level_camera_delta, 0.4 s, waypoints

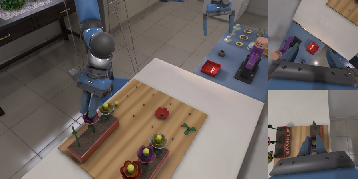R -150 526 422, -25 85 -47, -88 0 47, 22. L 374 458 824, 18 95 -25, -96 23 19, 94. Base. Camera 711, 0 71 71, 100 0 0

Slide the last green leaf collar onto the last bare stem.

R648525517496459501506 L500500500 B500500500
